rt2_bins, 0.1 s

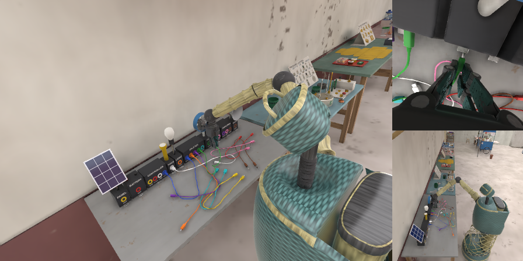R 806 -316 54, 0 -1 -100, 0 -100 1, 12. Base. Camera -153 532 976, 68 -51 -52, -66 -74 -14

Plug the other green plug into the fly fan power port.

0 130 129 128 128 128 128 255 128 128 128
